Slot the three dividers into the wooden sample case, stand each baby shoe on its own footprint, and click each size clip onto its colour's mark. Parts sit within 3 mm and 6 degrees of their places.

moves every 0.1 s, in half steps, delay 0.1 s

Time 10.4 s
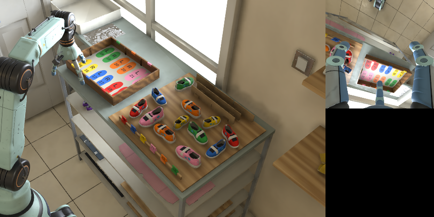C545 R410763564501600500442500581142t500418647i571541647m429541647e385698480

hold
B500500502
B501499506
B502498513
B504497520
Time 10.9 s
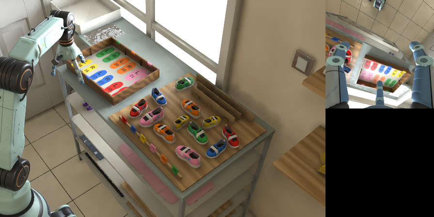C545 R408763564501600500441500581142t500418647i571541647m429541647e385698480

B505496526
B506495533
B507494539
B508494544
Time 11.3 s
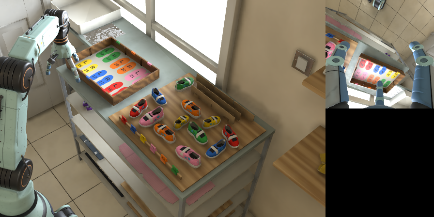C545 R402763567501600500434500575142t500418647i571541647m429541647e385698481

B509493550
B509492555
B510491560
B512491564
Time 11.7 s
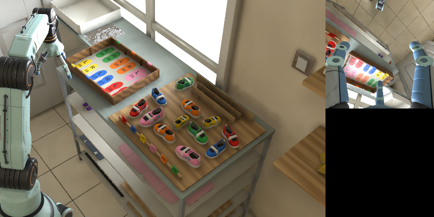C545 R389763570501600500423500564142t500418647i571541647m429541647e386698482

B513490569
B513490573
B514490576
B514489578
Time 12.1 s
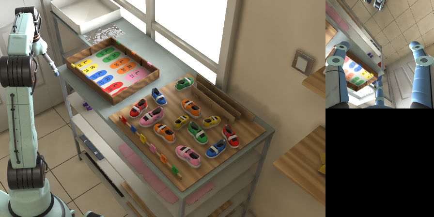C545 R372763571501600501411500546142t500418647i571541647m429541647e387698485

B514489579
B515489582
B515489583
B515488584
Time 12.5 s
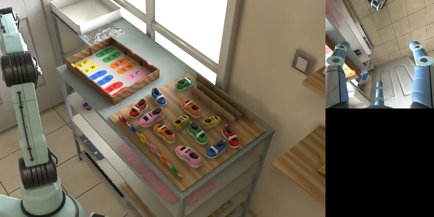C545 R351763567500600501403500523142t500418647i571541647m429541647e388698488

B515488584
B516488584
B515489583
B515489582
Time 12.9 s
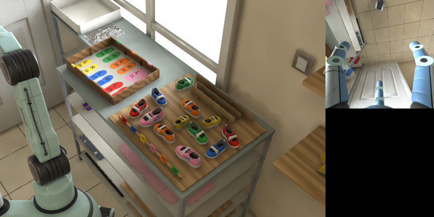C545 R332763558500600501400500497142t500418647i571541647m429541647e388698491

B514489580
B514489576
B514489574
B513490572
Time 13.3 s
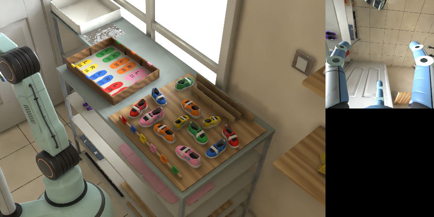C545 R319763547500600501403500476142t500418647i571541647m429541647e387698493

B512491568
B511491563
B510492558
B509492553
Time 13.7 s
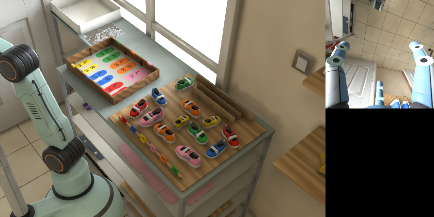C545 R306763533500600501411500454142t500418647i571541647m429541647e385698495

B509493548
B508494542
B506495536
B505496531
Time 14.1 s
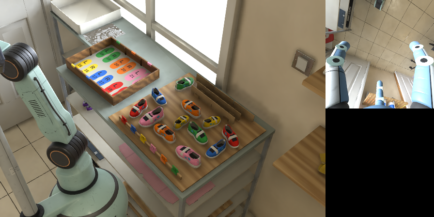C545 R301763523500600501418500442142t500418647i571541647m429541647e384698497

B504496525
B503497518
B502498511
hold
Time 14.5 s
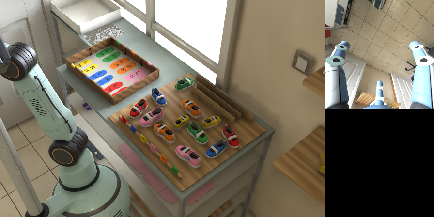C545 R299763517500600501422500437142t500418647i571541647m429541647e384698497

hold
hold
hold
R515502505500504500500t500511500i491495500m509495500
R535506510501508498500t500512500i490494500m510494500
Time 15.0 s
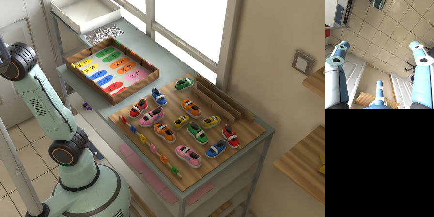C545 R299763517500600501423500437142t500418647i571541647m429541647e383698497

R563510517501512498500t500511500i490495500m510495500
R586514524504518497500t500507499i491495499m509495499
R605516531504524497500t500506500i491495500m509495500
R619518534504526497500t500505500i491494500m509494500
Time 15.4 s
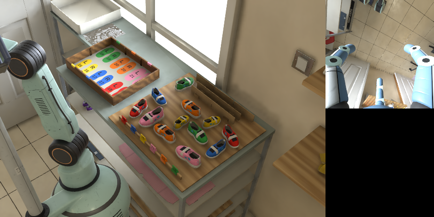C545 R311766521501600502417502444120t500431647i559534647m441534647e394695496

R623518535504526495500t500506500i490494500m510494500
R623520535504526495500t500507500i490494500m510494500
R623520535504526495500t500508500i490494500m510494500
R625520536504528495500t500508500i490494500m510494500
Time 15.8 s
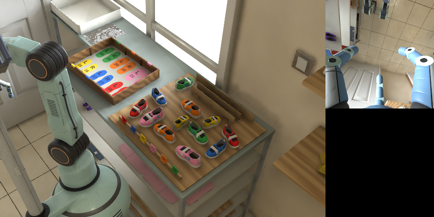C545 R338770528502600504408504462097t500439647i547527647m453527647e413691489

R625520536505528494500t500508500i490494500m510494500
R621520539505528494500t500508500i490494500m510494500
R612520552506528496500t500508500i489494500m511494500
R605518567506526496500t500511500i489494500m511494500
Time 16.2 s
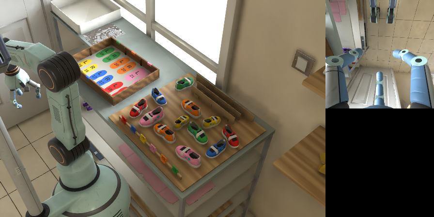C545 R365775536506600506402507482073t500449647i536521647m464520647e423691475

R606518574507526495500t500512500i489494500m511494500
R616522572507528495500t500512500i489494500m511494500
R628520562506528496500t500512500i489494500m511494500
R635520552506526496500t500513500i495497500m505497500
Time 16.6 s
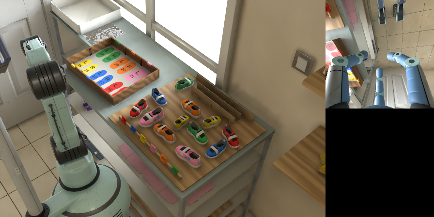C545 R390779551508599508400508503046t500462647i524514647m476514647e414692468

R627518537507524495500t500513500i495497500m505497500
R580510519506516496500t500513500i496498500m504498500
R528502507t500503499i493496498m507496498
R504500502502500496500t500510495i484491492m516491492
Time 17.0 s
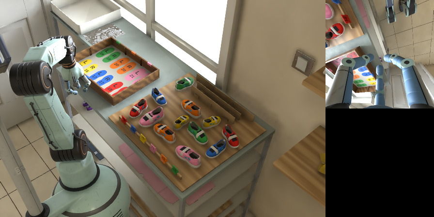C545 R414783558510599510402508520024t500478647i517510647m483510647e403692470

Rt500504499i496498498m504498498
Rt500509497i493496496m507496496
R501500503t500510496i491495494m509495494
R503506517501504498500t500498502i507504503m493504503
